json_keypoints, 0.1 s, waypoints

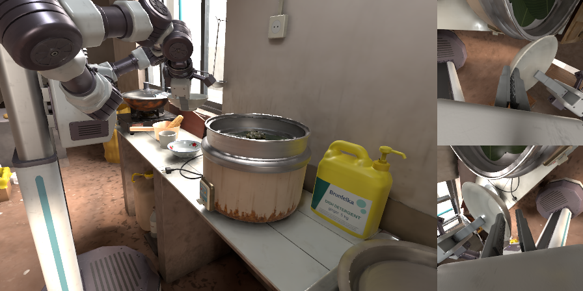R 302 -302 372, 35 50 -79, -45 -65 -61, 22. L 338 -208 374, -8 -61 -79, -11 -78 61, 4. Camera -51 -979 516, 55 76 -34, 82 -57 4
{"right": {"points": [259.3, -362.9, 467.1, 311.0, -288.8, 385.3, 292.2, -316.1, 359.5]}, "left": {"points": [348.5, -135.2, 469.1, 337.1, -217.4, 381.6, 339.6, -198.6, 366.9]}}

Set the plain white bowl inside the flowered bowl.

{"right": {"points": [251.2, -374.7, 485.1, 303.7, -299.7, 404.3, 283.5, -328.9, 376.7]}, "left": {"points": [348.2, -134.7, 469.3, 337.1, -215.8, 380.9, 339.3, -200.2, 368.6]}}
